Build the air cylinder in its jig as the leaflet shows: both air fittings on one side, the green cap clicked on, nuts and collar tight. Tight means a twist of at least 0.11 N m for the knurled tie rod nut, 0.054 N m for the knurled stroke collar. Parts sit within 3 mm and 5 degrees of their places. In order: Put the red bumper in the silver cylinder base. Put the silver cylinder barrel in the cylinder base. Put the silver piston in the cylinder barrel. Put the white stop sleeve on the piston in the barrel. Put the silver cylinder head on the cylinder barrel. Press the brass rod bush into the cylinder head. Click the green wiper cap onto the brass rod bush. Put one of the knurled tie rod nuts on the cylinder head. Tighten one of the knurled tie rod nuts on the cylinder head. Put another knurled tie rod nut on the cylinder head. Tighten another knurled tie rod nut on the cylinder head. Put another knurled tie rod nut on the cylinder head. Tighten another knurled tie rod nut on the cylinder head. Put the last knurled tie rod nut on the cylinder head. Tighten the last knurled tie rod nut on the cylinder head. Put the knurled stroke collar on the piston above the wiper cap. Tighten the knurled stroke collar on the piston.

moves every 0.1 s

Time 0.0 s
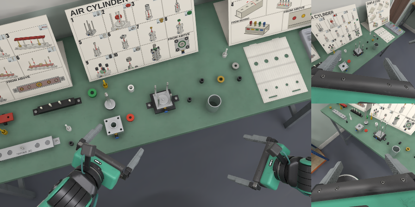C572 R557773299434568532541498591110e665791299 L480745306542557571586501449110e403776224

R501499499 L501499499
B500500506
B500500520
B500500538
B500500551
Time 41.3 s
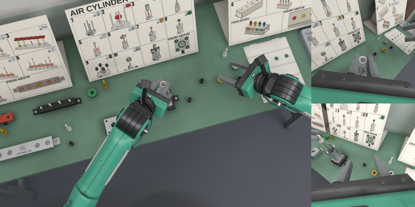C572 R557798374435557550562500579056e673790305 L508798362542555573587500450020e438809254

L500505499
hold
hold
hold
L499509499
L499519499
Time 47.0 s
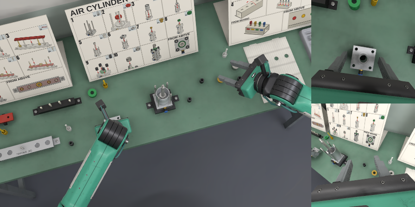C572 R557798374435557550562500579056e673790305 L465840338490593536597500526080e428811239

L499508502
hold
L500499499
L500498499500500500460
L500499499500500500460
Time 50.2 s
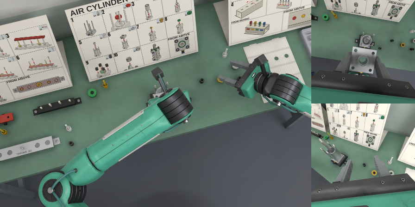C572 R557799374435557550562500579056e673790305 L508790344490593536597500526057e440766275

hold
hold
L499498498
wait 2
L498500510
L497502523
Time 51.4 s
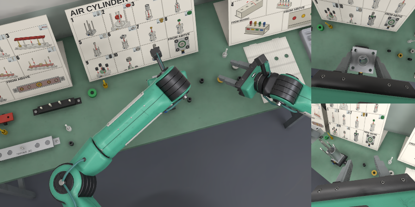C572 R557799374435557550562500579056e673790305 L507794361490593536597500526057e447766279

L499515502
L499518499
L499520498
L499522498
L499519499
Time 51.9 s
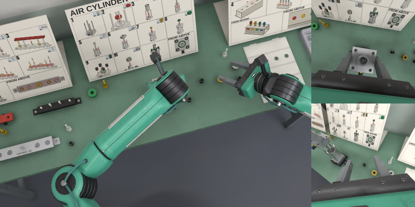C572 R557798374435557550562500579056e673790305 L507805362490593536597500526057e446771278

L500511499
L500503498
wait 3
L499498499
hold
L498498499
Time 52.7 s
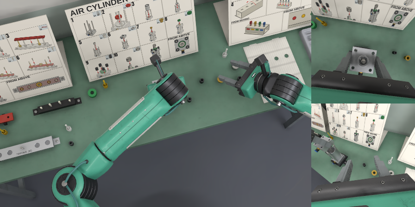C572 R557799374435557550562500579056e673790305 L507808362490593536597500526057e446773278

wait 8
L500498498
hold
L500499498
hold
hold
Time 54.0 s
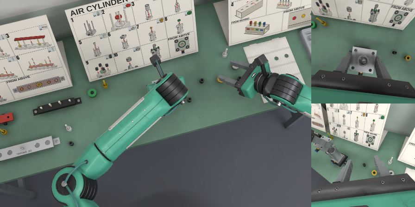C572 R557799374435557550562500579056e673790305 L507808362490593536597500526057e446773278

L499501499
L499504499
L500506499
L500506499
hold
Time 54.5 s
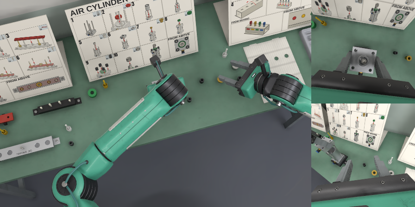C572 R557798373435557551562500579056e673790305 L507809362490593536597500526057e446774278

hold
hold
L500502499
L500499498
L500496498
L500493499
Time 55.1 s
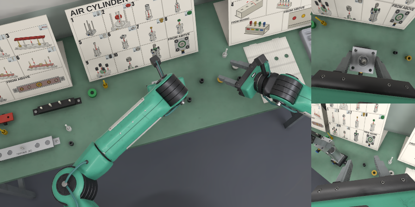C572 R557799374435557550562500579056e673790305 L507809362490593536597500526057e446774278

L500493499
hold
L499498498
hold
hold
hold
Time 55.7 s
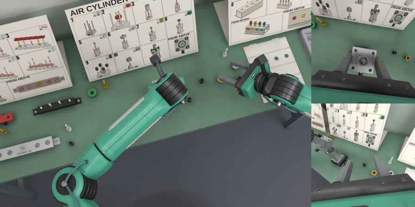C572 R557798374435557550562500579056e673790305 L507808362490593536597500526057e446773278

L500501499
L501503498
L501506498
L500507499
L500504499
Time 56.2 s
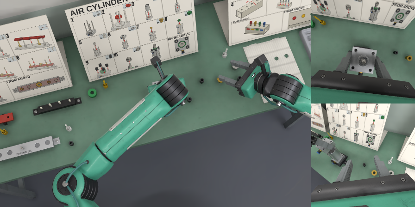C572 R557799374435557550562500579056e673790305 L507811362490593536597500526057e446774278

hold
hold
hold
L499504499
L499509499
L499511498
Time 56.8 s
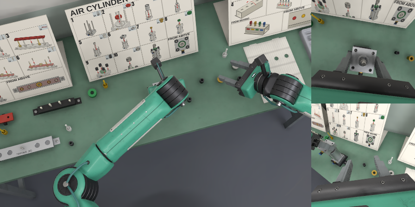C572 R557799374435557550562500579056e673790305 L507814362490593536597500526057e447776277

L499508498
L500506499
L500505499
hold
hold
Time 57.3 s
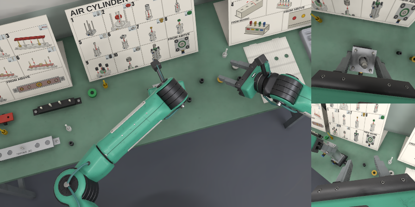C572 R557799374435557550562500579056e673790305 L507817362490593536597500526057e447778277

hold
L499499498500500500513
hold
hold
L500499499
L500495497
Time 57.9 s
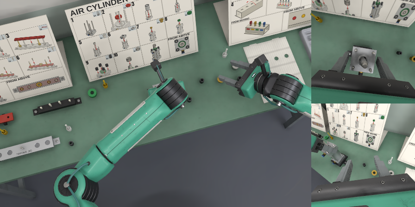C572 R557798374435557550562500579056e673790305 L507817362490593536597500526070e447777277

L501487494
L502477490
L503469487
L503466486
L503468486
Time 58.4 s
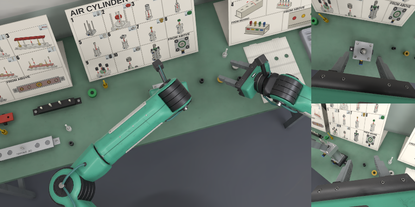C572 R557798374435557550562500579056e673790305 L509804356490593536597500526070e445772277

L502472489
L502477491
L501485493
L500493496
hold
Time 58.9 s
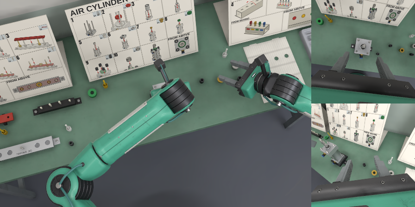C572 R557798374435557550562500579056e673790305 L510795353490593536597500526070e444768277

hold
hold
R502507499500500500486 L492499497502502500500
R505516499 L483500496505504501500
R509525500500501500500 L471501494508507502500
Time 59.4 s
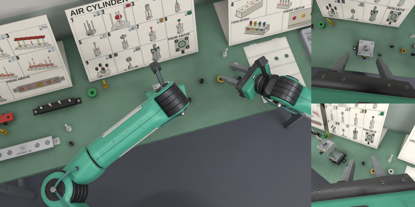C572 R558803374435557550562500579042e674791304 L505796353491591541598500522070e441768275

R511531501 L464502493511510502500
R513538502501501500500 L456502492514512502500
R513539502 L453502491515513501500
R512535501 L452502490515513501500
R511530500501500501500 L451502490515513500500
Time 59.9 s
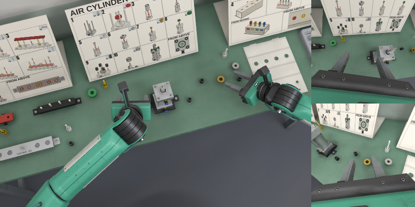C572 R565823375436557552562500578042e679797297 L481797348501577564600500499070e418773252

R508522500e504504494 L453501491515513499500
R506516500 L455501491515512499500
R503508500500501500500 L462501491513511499500e478500450
L468500492511509499500
L478499495508506498500
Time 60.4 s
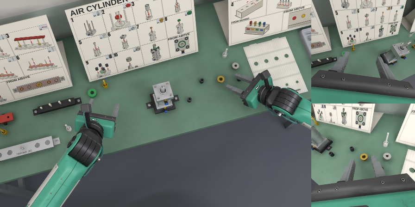C572 R567829375436556552563500578042e680798295 L461798344516560578598500480070e404775224

L484500496505504498500
L492500498503503499500
L498500499501501500500
L501499499
hold
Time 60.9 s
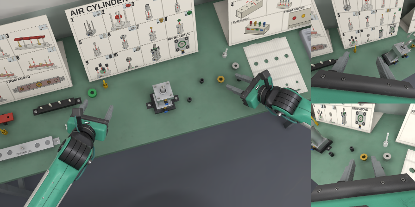C572 R567829375436556552563500578042e680798295 L458798344520557580597500476070e403775218

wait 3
L501500499
hold
hold
L501499499
hold
R497503503
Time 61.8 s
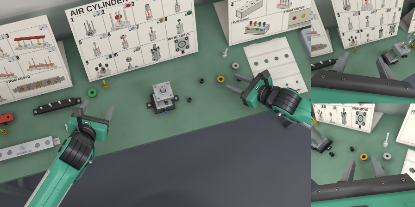C572 R567829375436556552563500578042e680798295 L458798344519557580597500477070e403775218

R490511508
R485516511
R485516511
R488514510
R490512508
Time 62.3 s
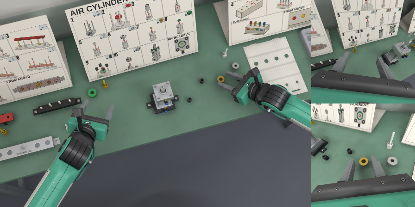C572 R561837381436556552563500578042e672804298 L458799344519557580597500477070e403775218

R492509505
hold
R500500500
hold
R501499499500500500460
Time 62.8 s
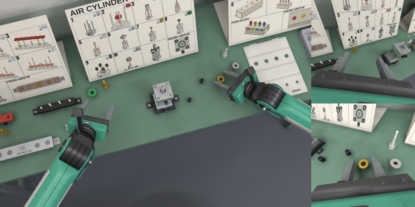C572 R559839382436556552563500578042e670805299 L458798344519557580597500477070e403775218

R500499499500500500460
R500499499500500500471
hold
hold
hold
R500485499500499500500
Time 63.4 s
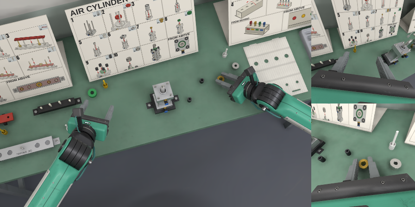C572 R559839382436556552563500578024e670805299 L458799344519557580597500477070e403775218

R497471497500497500500
R489459493500489500500
R480455487500481500500
R474451485500476500500
R472451483500474500500
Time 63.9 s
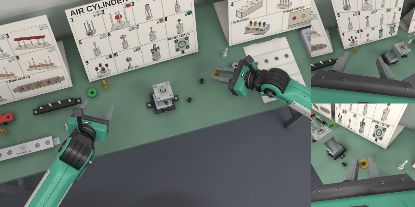C572 R549817377424556532538500592024e669795306 L458798344519557580597500477070e403775218

R471450482500473500500
R471450481500473500500
R473452482500474500500
R475454483500475501500
R480464486500480501500
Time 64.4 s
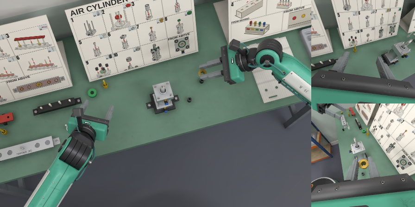C572 R535792369417556493492500600024e654787317 L458799344519557580597500477070e403775218

R486473489500486500500
R493485494501492500500
hold
R502499499
R502499499
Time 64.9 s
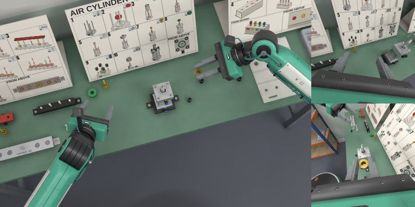C572 R532787367418556485482500598024e647784321 L458798344519557580597500477070e403775218

hold
hold
R501500500
R501500500
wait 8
R501498499
hold
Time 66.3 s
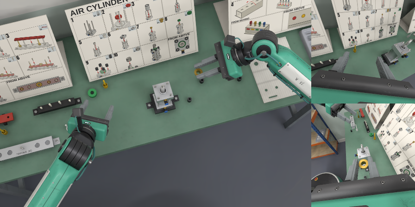C572 R532787367418556485482500598024e647784321 L458798344519557580597500477070e403775218

hold
hold
R490501496
R478503493
R468504492
R464504492
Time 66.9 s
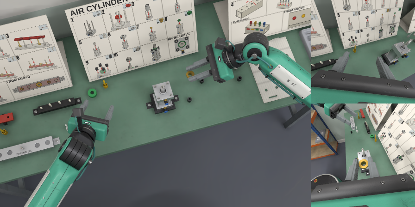C572 R524788365418556485482500598024e642784322 L458798344519557580597500477070e403775218

R463504490500500500500
R464504490
R470506492
R476509494
R488511497
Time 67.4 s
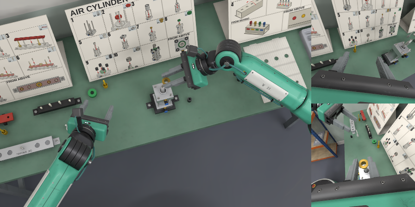C572 R506792361419556485482500598024e629785324 L458799344519557580597500477070e403775218

R497511498
R502511499
R502511499
R501511499
R501510499
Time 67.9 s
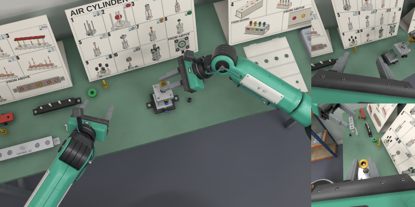C572 R505799361419556485482500598024e628789323 L458798344519557580597500477070e403775218

hold
hold
R501499499
hold
R501501499
R502508500
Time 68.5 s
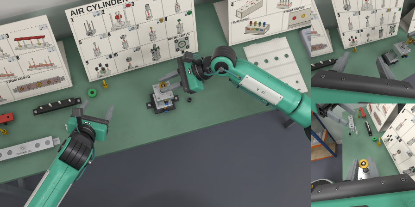C572 R505800361419556485482500598024e628790323 L458799344519557580597500477070e403775218

R502516500
R502517499
R501512499
R501509499
R501509499
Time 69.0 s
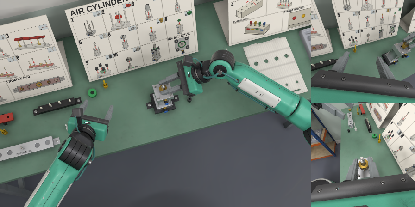C572 R505808361419556485482500598024e629793321 L458799344519557580597500477070e403775218

R501508500
R501507500
R501504499
hold
hold
